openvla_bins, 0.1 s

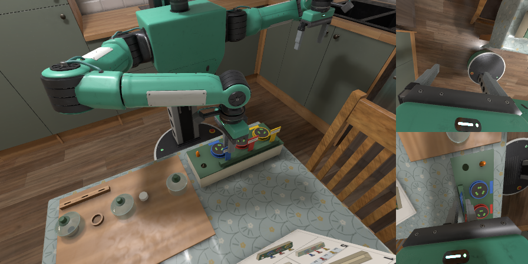R 97 43 624, 6 70 71, -40 -64 66, 18. L 454 -365 818, 7 70 71, -91 34 -25, 110. Camera 635, -6 -70 -71

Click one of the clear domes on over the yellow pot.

116 126 121 127 128 128 47 128 128 128 128 128 128 255
